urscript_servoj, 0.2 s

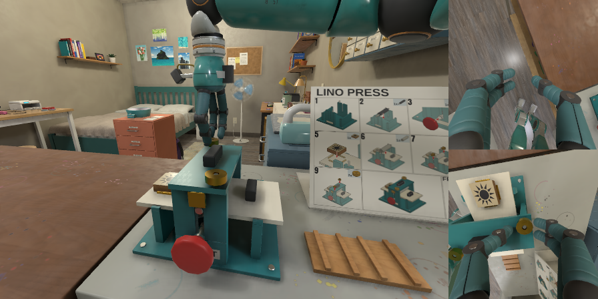R joints 84 55 -59 83 -94 97 -88, 538 -224 170, -1 -1 -100, 68 -73 0, 34, tips 0 -26 146, 12 25 146, -12 25 146. L joints 68 76 -41 132 -108 101 1, 425 280 219, 38 17 -91, 41 -91 0, 27, tips 0 22 146, 12 -21 147, -12 -21 147. Torso joints 474. Base. Head -31 19. Camera 188 -48 269, 82 -48 -32, -51 -86 0
servoj([1.4603, 0.9562, -1.0295, 1.4505, -1.6369, 1.7000, -1.5281]) # right
rq_move(186) # right
set_thumb([0.000, -0.026, 0.146]) # right
set_index([0.012, 0.025, 0.146]) # right
set_middle([-0.012, 0.025, 0.146]) # right
servoj([1.1808, 1.3320, -0.7170, 2.3071, -1.8802, 1.7615, 0.0173]) # left
rq_move(201) # left
set_thumb([0.000, 0.022, 0.146]) # left
set_index([0.012, -0.021, 0.147]) # left
set_middle([-0.012, -0.021, 0.147]) # left
set_torso([0.474])
set_base([0.000, 0.000, 0.0000])
set_head([-0.5342, 0.3264])

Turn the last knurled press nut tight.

servoj([1.4596, 0.9643, -1.0377, 1.4570, -1.6307, 1.6879, -2.0099]) # right
set_thumb([0.000, -0.027, 0.145]) # right
set_middle([-0.012, 0.026, 0.146]) # right
rq_move(202) # left
set_thumb([0.000, 0.022, 0.145]) # left
set_index([0.012, -0.022, 0.147]) # left
set_middle([-0.012, -0.021, 0.146]) # left
set_base([0.000, 0.000, -0.0002])
set_head([-0.5324, 0.3264])
